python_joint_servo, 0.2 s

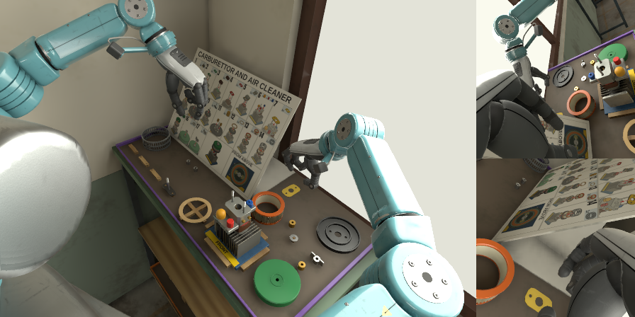R joints 104 41 -79 70 104 -68 -29, 647 -220 108, -1 0 -100, 57 82 0, 26, tips 16 19 106, 16 75 107, 6 44 75. L joints 125 17 -84 57 126 -83 -41, 575 37 265, 0 0 -100, -5 100 0, 12, tips 15 -28 124, 15 -66 126, 6 -44 74. Torso joints 197. Base. Camera 82 -282 620, 71 28 -64, 40 -92 4
right.servo_j([1.815, 0.721, -1.380, 1.214, 1.820, -1.195, -0.509])
right.gripper.move(0.026)
right.move_thumb(0.016, 0.019, 0.106)
right.move_index(0.016, 0.075, 0.107)
right.move_middle(0.006, 0.044, 0.075)
left.servo_j([2.175, 0.290, -1.466, 0.992, 2.199, -1.451, -0.709])
left.gripper.move(0.012)
left.move_thumb(0.015, -0.028, 0.124)
left.move_index(0.015, -0.066, 0.126)
left.move_middle(0.006, -0.044, 0.074)
torso.move(0.197)
base.move(0.000, 0.000, 0.000)

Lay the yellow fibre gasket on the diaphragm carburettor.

right.servo_j([1.751, 0.539, -1.348, 0.868, 1.850, -1.208, -0.771])
right.move_thumb(0.016, 0.018, 0.106)
left.servo_j([2.175, 0.291, -1.465, 0.993, 2.200, -1.450, -0.709])
